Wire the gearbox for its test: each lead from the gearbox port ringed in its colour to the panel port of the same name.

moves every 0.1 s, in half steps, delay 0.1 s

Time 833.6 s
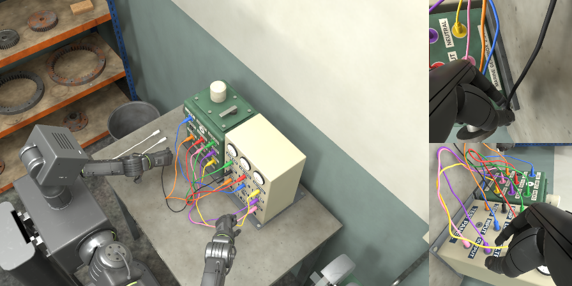C555 R515815390563569536451499587009t513524605i512555606m505536562r492534555l482533550e481770285 L447854487505560580400500507000t512473605i514457605m505464558r492466552l482467547e348836459

R497498500
hold
hold
L494486505501512498500
L489472511501524498500
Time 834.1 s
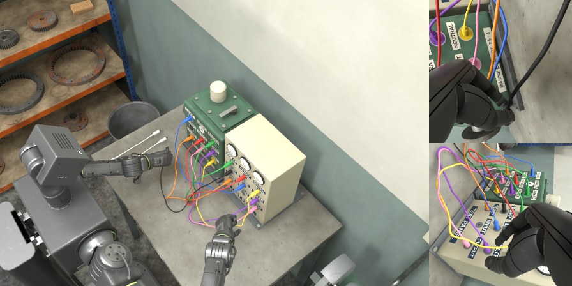C555 R515815390563569536451499587009t513524605i512555606m505536562r492534555l482533550e481770285 L447852485505560580400500507000t512473605i514457605m505464558r492466552l482467547e348836458

L484460518500538500500
L483454522500544500500
L483452522500548500500
L483450522500548500500t501489497i501506498m500499499r499499499l500499499
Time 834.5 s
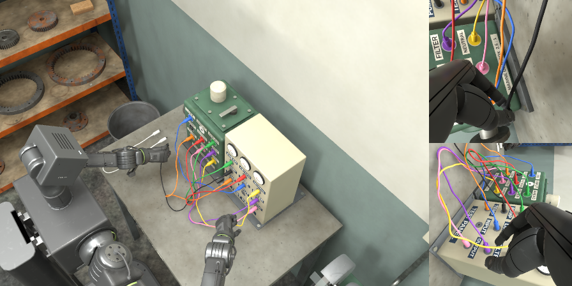C555 R515815390563569536450499587009t513524605i512555606m505536562r492534555l482533550e481770285 L446847487519560578403500524000t512473605i514457605m505464558r492466552l482467547e342829468

L481450521500548500500i501507498
L481448521498548499500t501488497r500499499
L483450522498548499500t501487497i501508497m500500498r500499498l501499499
L483450522500550500500t501487496i502510496l501499498
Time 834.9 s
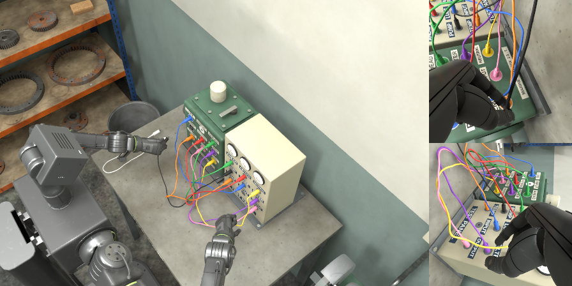C555 R515815390563569536451499587009t513524605i512555606m505536562r492534555l482533550e481770285 L444839490539560570413499549000t512472605i514457606m505463557r491465551l482466546e333811481

L484450523500550500500m500500498r500499498
L488452529500546500500
L511462539498538499500m500499499l500500499
L538474542500530497500
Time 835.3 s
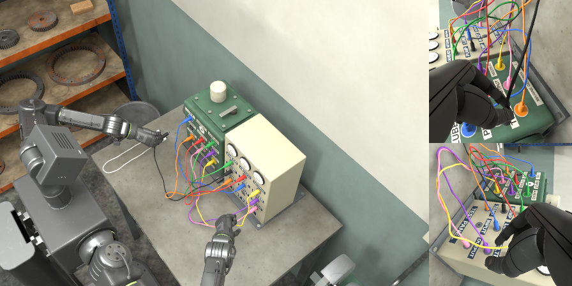C555 R514815390563569536451499587009t513524605i512555606m505536562r492534555l482533550e481770285 L442832493557560556430499572000t512470605i514455606m505463555r492464549l482465544e330789491

L564488532500520497500t501490497i501510496r500500499
L575502515t501493498i500508497m500500501r500501500l500500501
L571506497m500501502r500501501l500501501
L560508481t501492498r500500502l500501502
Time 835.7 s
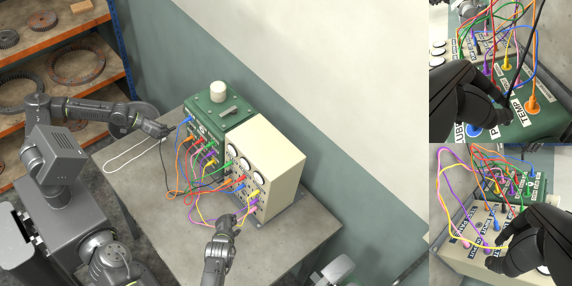C555 R514815391563569536451499587009t513524605i512555606m505536562r492534555l482533550e481770285 L451829499564560548441500580000t512470605i514455606m505462554r492465548l482465544e337789494

L552506472t501491498i501509497
L543504470t501492498i501508498
L530502478m500500501
Lr500501500
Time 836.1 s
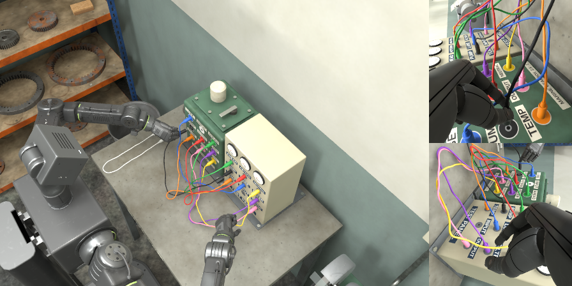C555 R514815390563569536451499587009t513524605i512555606m505536562r492534555l482533550e481769285 L460830495565560547441500581000t512470605i514455606m505463556r492465550l482466545e346797495

Lr500501501
hold
hold
hold
L498502509
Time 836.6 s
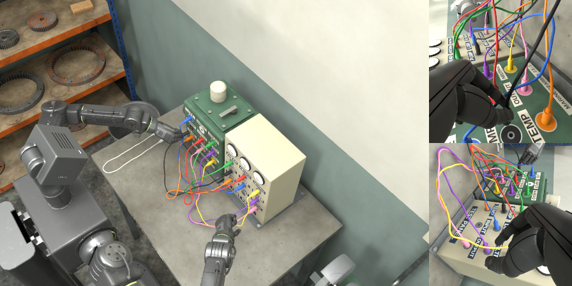C555 R514815390563569536451499587009t513524605i512555606m505536562r492534555l482533550e481770285 L463831494565559548441500581000t512470605i514455606m505463557r492466551l482466546e348798494

L497504520
L497504523
L497502520
hold
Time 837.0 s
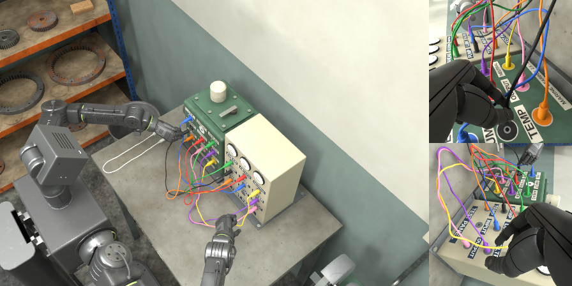C555 R515815390563569536451499587009t513524605i512555606m505536562r492534555l482533550e481770285 L462831497565560547441500581000t512470605i514455606m505463557r492466551l482466546e348798495

L499498507
L502498504
L502498504
L505498504
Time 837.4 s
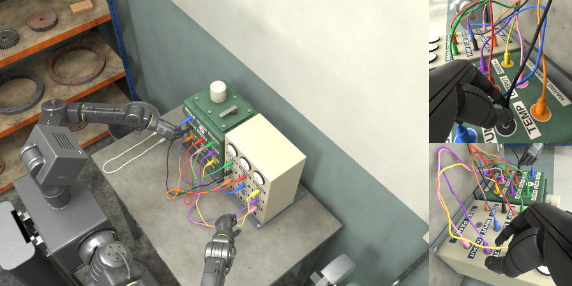C555 R514815390563569536451499587009t513524605i512555606m505536562r492534555l482533550e481770285 L463831498565560548441500581000t512470605i514455606m505463557r492466551l482466546e348798495

L505498504
L505498504
L506498505
L509498505504500495500
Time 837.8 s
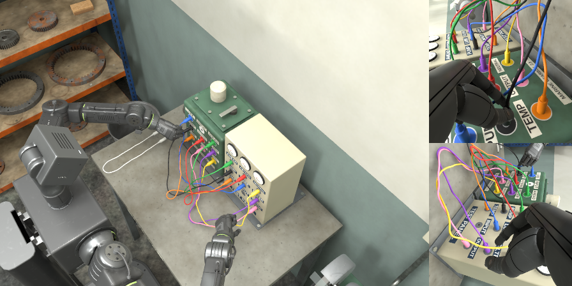C555 R514815390563569536451499587009t513524605i512555606m505536562r492534555l482533550e481770285 L463831499565560547441500581000t512470605i514455606m505463557r492466551l482466546e349798495

L514498505506500492500
L515500507509500489500t501490497i502510497r500500499
L516500512510500487500m500500499r500499499l500500499
L516502515509500489500t500489496i502511496m500500498r500499498
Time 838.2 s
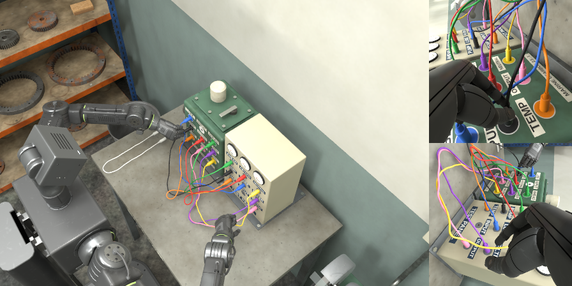C555 R514815390563569536451499587009t513524605i512555606m505536562r492534555l482533550e481770285 L465831499567555549441500581000t514471605i514455606m505463557r492466550l482466545e349799495

L519502518507500491500t499488496i501511496l500499499
Lm500499498r500499498l500499499
L513502513504498495500
hold
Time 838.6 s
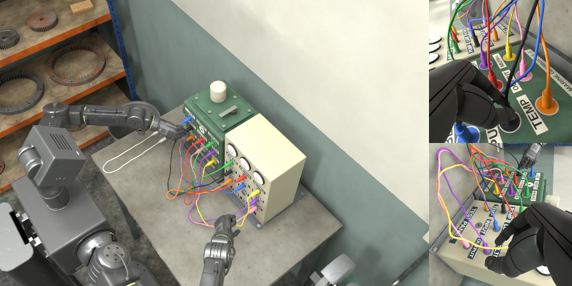C555 R514815390563569536451499587009t513524605i512555606m505536562r492534555l482533550e481770285 L466831500570551551441500581000t515470605i514455606m505462554r492464548l482465544e350800494

L512502514
hold
L512502514500500500500
hold
hold
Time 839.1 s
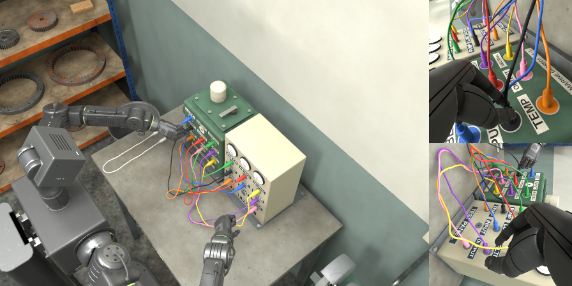C555 R514815390563569536451499587009t513524605i512555606m505536562r492534555l482533550e481770285 L466831500570550551441500581000t515470605i514455606m505462554r492464548l482465544e350800494

hold
hold
L505502509
L501502506
L494502501
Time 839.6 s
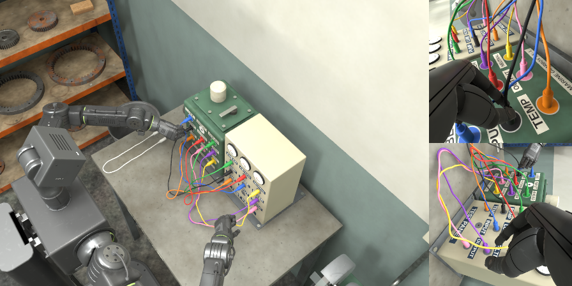C555 R514815390563569536451499587009t513524605i512555606m505536562r492534555l482533550e481770285 L466831500570550551441499581000t514470605i514455606m505462554r492464548l482465544e350800494

L491500498
L492500497
hold
hold
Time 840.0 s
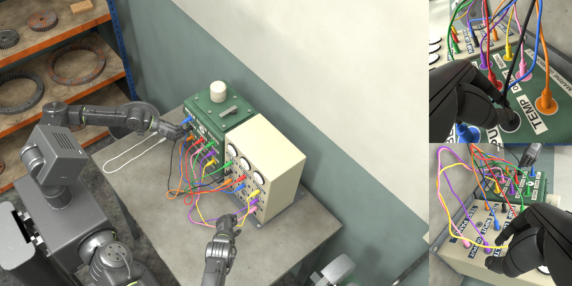C555 R515815391562569536451499587009t513524605i512555606m505536562r492534555l482533550e481770285 L465831500570550551441500581000t513470605i514455606m505462554r492464548l482465544e348800494

L494498498t501492498i502509497
Lt500493498i501508497m500501501r500501501l501501501
Lm500501502r500501502
Lt500492498i501509497
Lt501493498i501508498m500500502l500500501
Lt501498499i501501499m500500503r500500502l500500502
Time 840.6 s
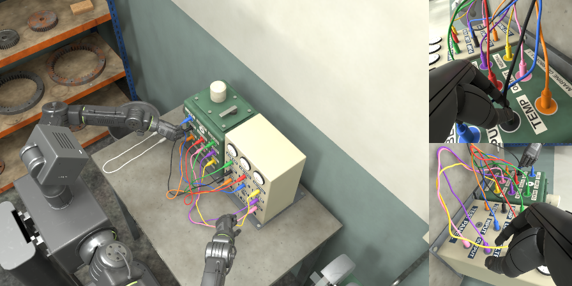C555 R515815390563569536451499587009t513524605i512555606m505536562r492534555l482533550e481769285 L465831500570550551441500581000t512470605i513454606m505463556r492465550l482466545e348800494

Lt501504499i500494499m500500505l500501502
Lt500506500i499492499m500500505r500502504
Lt500507500i499491499m500500504l500500501
Lt500504500i499493499r500501503l500500501
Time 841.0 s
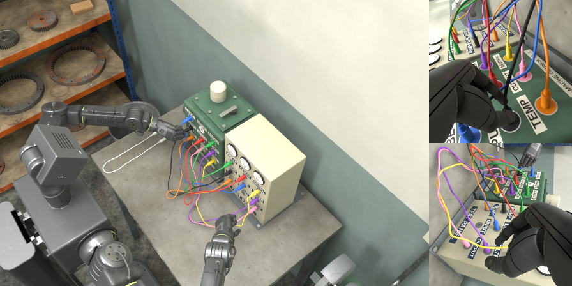C555 R514815390563569536451499587009t513524605i512555606m505536562r492534555l482533550e481769285 L464831499570550551441500581005t513474604i513449605m505463561r492466553l482467547e348800494

Li499495500l500500501
Ll500500501
Lr500500501l500500501
Ll500500501
Li500501500l500500501
Li500502500r499499501l500500502
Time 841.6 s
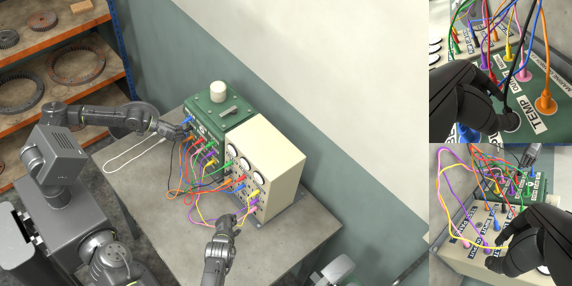C555 R514815390563569536451499587009t513524605i512555606m505536562r492534555l482533550e481770285 L465831499570550551441500581011t513476604i512443605m506463563r492467555l482467549e348800494

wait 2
Li500501500
Lr500500499e502512494
Ll501501500e501536483
L500500497e503560470
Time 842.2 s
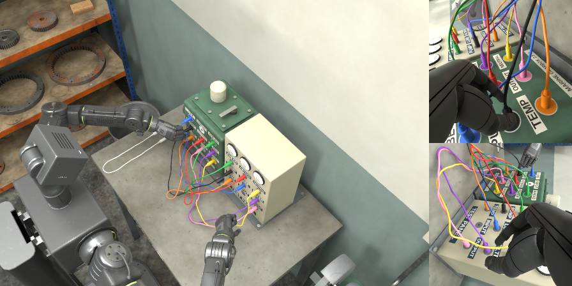C555 R514815390563569536451499587009t513524605i512555606m505536562r492534555l482533550e481769285 L465831499570550551441500581010t513476604i513445605m506463563r491466556l482467550e348800494

Le506578457
Le512588446
Le519594436
Le528596428
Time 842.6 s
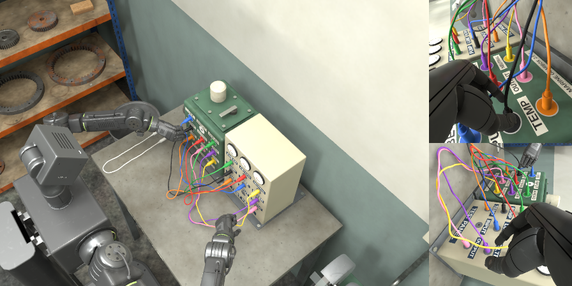C555 R514815390563569536451499587009t513524605i512555606m505536562r492534555l482533550e481770285 L465831499570550551441500581010t513476604i513445605m506463563r491466555l482468550e348811488

Ll500499500e539594421
Le542580426
L497500500
hold
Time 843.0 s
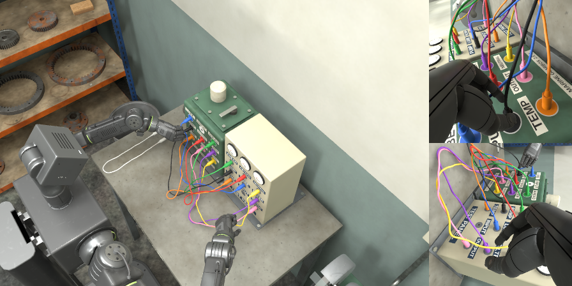C555 R514815390563569536451499587009t513524605i512555606m505536562r492534555l482533550e481770285 L465831499570550551441500581010t513476604i513445605m506463563r491466555l482467550e353826476

hold
hold
L481486488
L461476475e466500491
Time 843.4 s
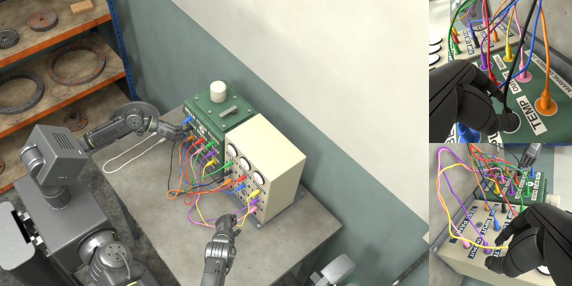C555 R515815390563569536451499587009t513524605i512555606m505536562r492534555l482533550e481770285 L465831499570550551441500581010t513476604i513445605m506463563r491466555l482467550e355828473

L430478473499500502500e437494486
L405494482496500505500
L394526509494500508500
L395558535493500509500
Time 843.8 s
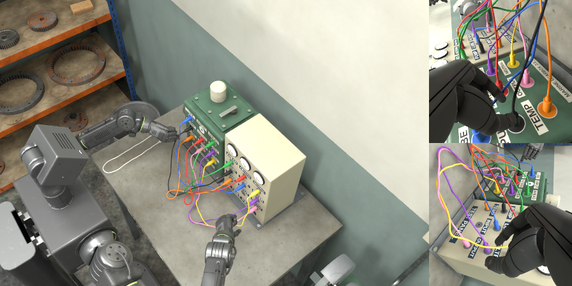C555 R515815390562569536450499587009t513524605i512555606m505536562r492534555l482533550e481770285 L456829496569551551441500581010t513476604i513445605m506463563r491466555l482467550e346828471

L400580554491500511500e426478481
L405590560491500511500
L422594561491500511500
L444596555
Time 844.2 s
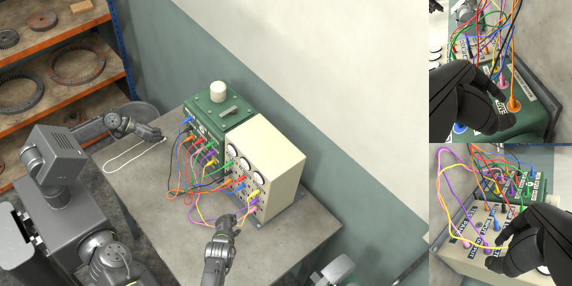C555 R514815390563569536451499587009t513524605i512555606m505536562r492534555l482533550e481770285 L439840503567557549441500581010t513476604i513445605m506463563r491466555l482467550e333824468

L476588547495500506500
L500574536
L510550520
hold
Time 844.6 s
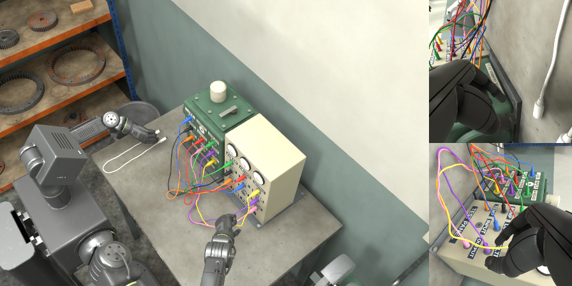C555 R514815390563569536451499587009t513524605i512555606m505536562r492534555l482533550e481770285 L433855511565561546441501581010t513476604i513445605m506463563r491466555l482467550e334825467

hold
hold
hold
hold
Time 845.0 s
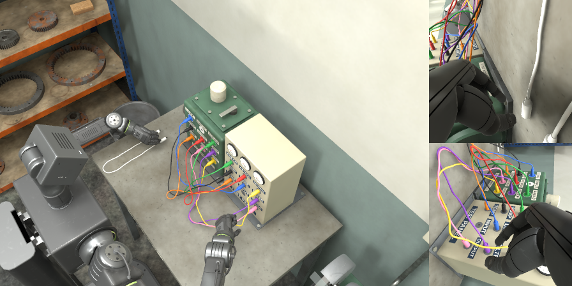C555 R514815390563569536451499587009t513524605i512555606m505536562r492534555l482533550e481770285 L434858512564561546441500581010t513476604i513445605m506463563r491466555l482467550e336826467

L500514500501498498500
L502530501
L502540501
L499540502
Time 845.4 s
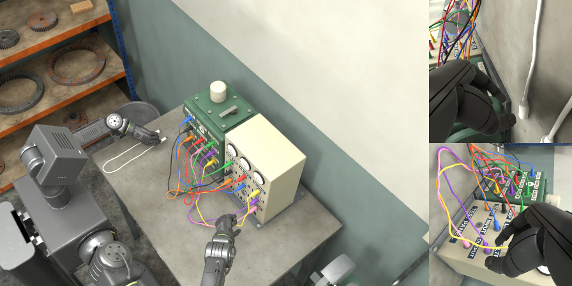C555 R515815390563569536451499587009t513524605i512555606m505536562r492534555l482533550e481770285 L434860512564561547441500581010t513476604i513445605m506463563r491466555l482467550e336827466

L498530499
L498518499
L498508499
hold
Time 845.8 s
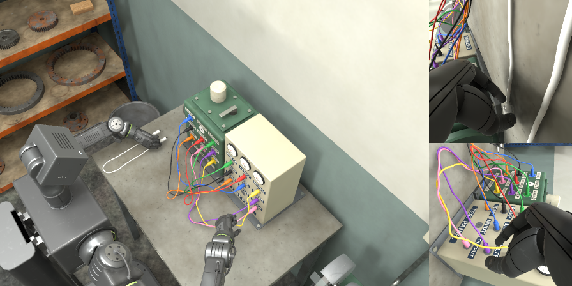C555 R514815390563569536451499587009t513524605i512555606m505536562r492534555l482533550e481770285 L435865513564560547441500580010t513476604i513445605m506463563r491466555l482467550e338829465

hold
Lt500498500i500502500
Lt500496500i500504500
Lt500496500
Lt500496500i501504500
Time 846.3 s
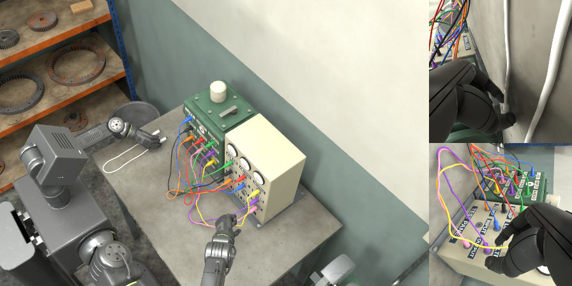C555 R514815390563569536451499587009t513524605i512555606m505536562r492534555l482533550e481770285 L435866513564560547441500580007t513475604i513447605m506463563r491466555l482467550e338829465

Lt500496500i501504500
Lt500496500i501504500
Lt500496500i500504500
Lt500499500i500501500
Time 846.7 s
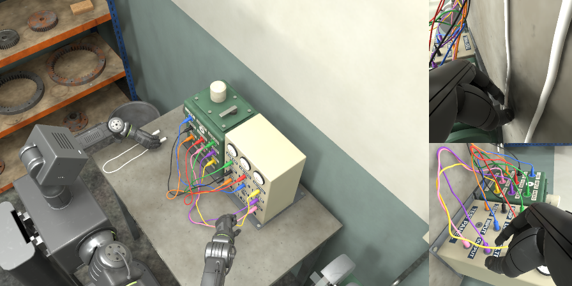C555 R514815390563569536451499587009t513524605i512555606m505536562r492534555l482533550e481770285 L435866513564560547441500580001t513470605i514451605m505463563r491466555l482467550e338829465

Lt500495498i500505498m500500499r500500499l500500499
Li501505498m500500497r500500497l500500498
Lt500493498i501506498
Lm500500497l501500498
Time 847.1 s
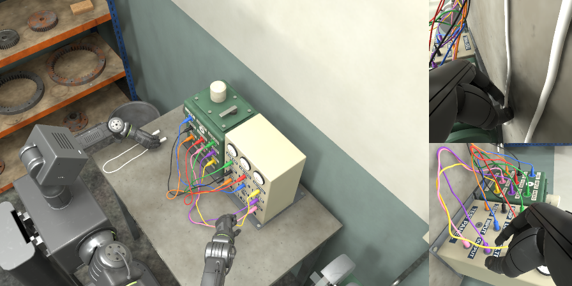C555 R514815390563569536451499587009t513524605i512555606m505536562r492534555l482533550e481770285 L435866513564560547441500580000t513469604i513453605m506463561r491466554l482467549e338829465

L498496499t501493498i501506498m500500497r500500498l501500498
L497482498r500500498
L495466496i501507498m500500497r500500498l500500498
L486448489r500499498
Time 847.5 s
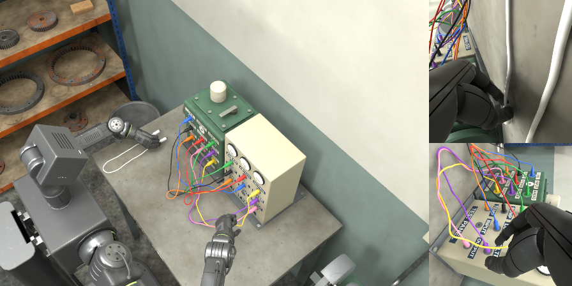C555 R514815390563569536451499587009t513524605i512555606m505536562r492534555l482533550e481770285 L435865512564560547441500580000t513469604i514452605m506463558r491466551l482467547e338829465

L475436480m500500498l500499499
L470436477l500499499
L470448477t501492498i501508497m500500499r500499498l500499499
L481466482m500500499l500499499
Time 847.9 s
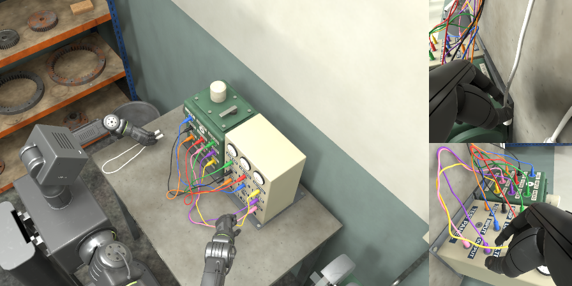C555 R514815390563569536451499587009t513524605i512555606m505536562r492534555l482533550e481770285 L431856510564560548440500580000t513469604i514453605m506463555r491465550l482466545e332826465

hold
Lm500500499l500500499
hold
hold
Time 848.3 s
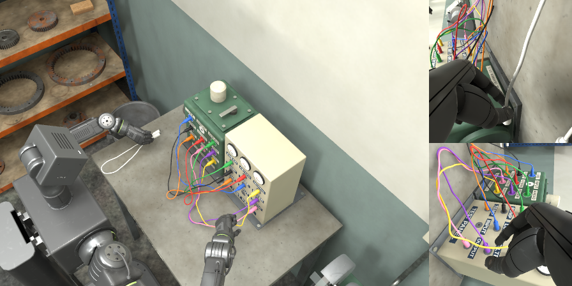C555 R514815390563569536451499587009t513524605i512555606m505536562r492534555l482533550e481770285 L429852508564560547440500580000t513469605i514453605m506463554r492465548l482465544e329824465

hold
L502474491
L506448482499500502500
L515414468
L522390456498502503500
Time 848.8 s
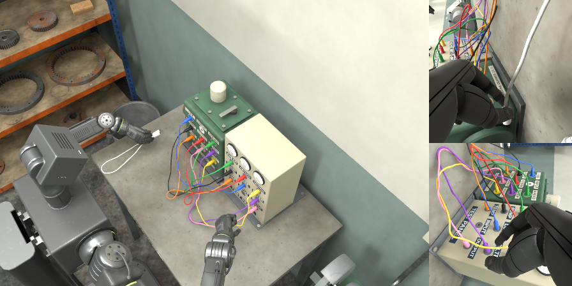C555 R514815390563569536451499587009t513524605i512555606m505536562r492534555l482533550e481770285 L430849507564561547440500580000t513469605i514453605m506463554r492465548l481465543e328823466

L533380445498502503500
L546380434498502503500
L559394424498500503500
L572406417e572500548
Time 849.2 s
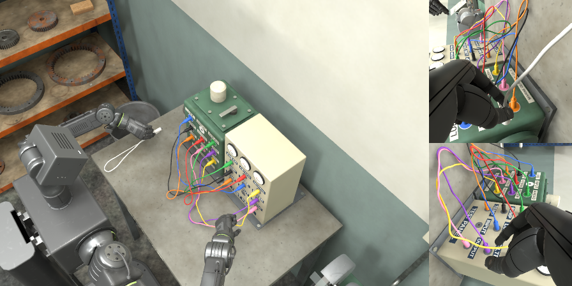C555 R514815390563569536451499587009t513524605i512555606m505536562r492534555l482533550e481770285 L435831499563563546441500581000t513469605i514453605m506463554r492465548l481465543e328817473

L584422411e596516539
L593434410e619526532
L602448417e635530522
L608462432e643528512
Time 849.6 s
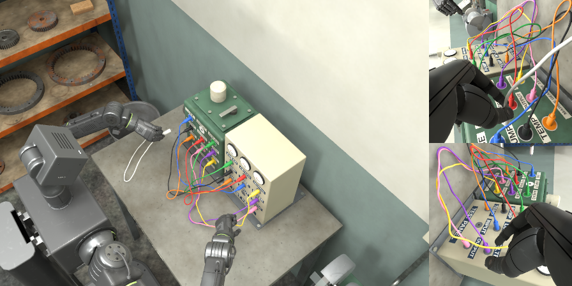C555 R515815390563569536451499587009t513524605i512555606m505536562r492534555l482533550e481770285 L448817485562564546440499580000t513469605i514453605m506463554r492465548l481465543e342818480

L610480454e637524503
L606494474
L588504498
L566508516
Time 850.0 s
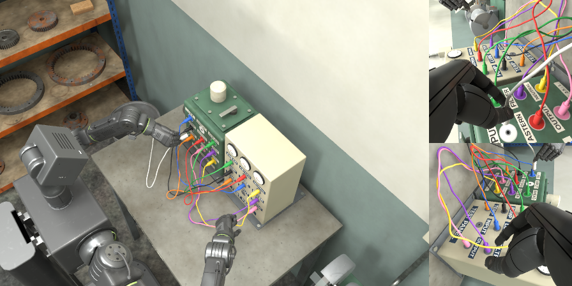C555 R515815390563569536451499587009t513524605i512555606m505536562r492534555l482533550e481770285 L465813477562564546440500580000t513469605i514453605m506463554r492465548l481465543e364822481

L538508519
hold
hold
hold
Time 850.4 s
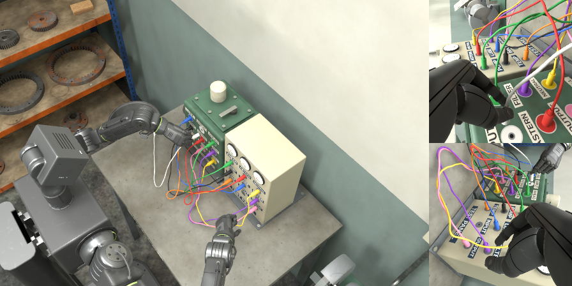C555 R515815390563569536451499587009t513524605i512555606m505536562r492534555l482533550e481770285 L474814479562564546441500581000t513469605i514453605m506463554r492465548l481465543e371822481

hold
L499500502
L497502513
L496506522
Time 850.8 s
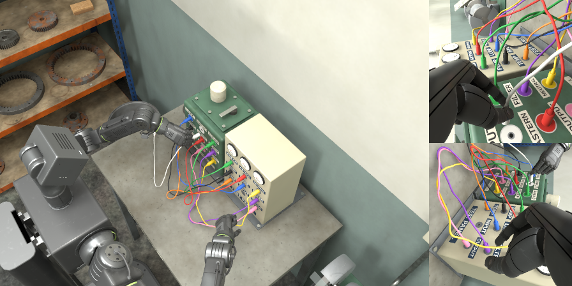C555 R515815390563569536451499587009t513524605i512555606m505536562r492534555l482533550e481770285 L474814479562563546441500581000t513469605i514453605m506463554r492465548l481465543e371822481

L495506526
L494506521
L496502512
L499500507
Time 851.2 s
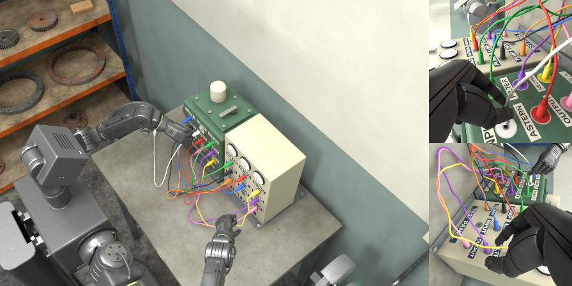C555 R515815390563569536451499587009t513524605i512555606m505536562r492534555l482533550e481770285 L474815483562563546441500581000t513469605i514453605m506463554r492465548l481465543e370822481

L502500504
L502500504
L502500504
L504498505
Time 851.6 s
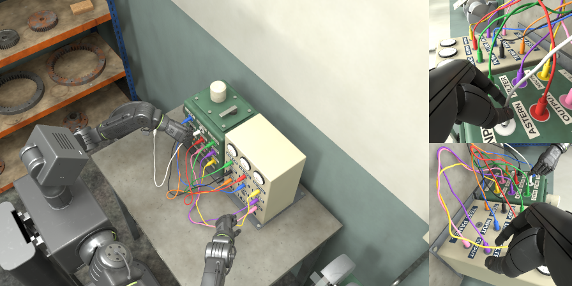C555 R515815390563569536451499587009t513524605i512555606m505536562r492534555l482533550e481770285 L475816484562563546441500581000t513469605i514453605m506463554r492465548l481465543e370821482

L505498504
L506498505
L509498505502500497500
L511498506505500494500
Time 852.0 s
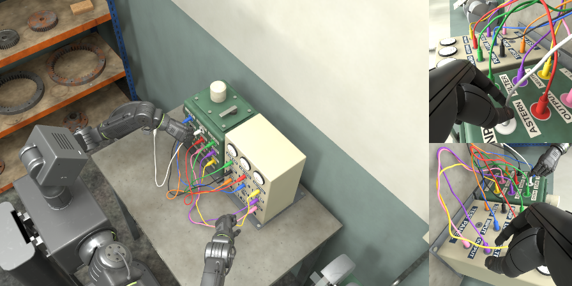C555 R514815390563569536451499587009t513524605i512555606m505536562r492534555l482533550e481770285 L475815484562563546441500581000t514469605i514453605m506463554r492465548l481465543e371821482

L513500510507500491500
L513502513509500489500
L515504517509500489500
L516504518509500489500t497491497
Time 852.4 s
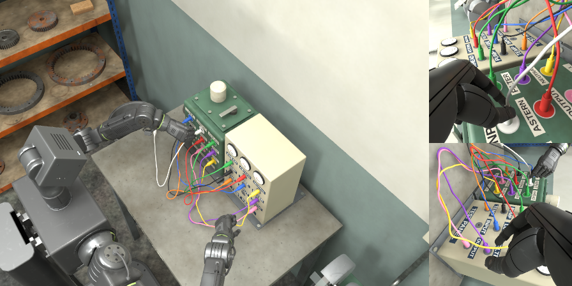C555 R514815390563569536451499587009t513524605i512555606m505536562r492534555l482533550e481770285 L477815485565559548441500581000t516469605i514454605m506463554r492465548l481465543e371822481

hold
L510504513
hold
hold
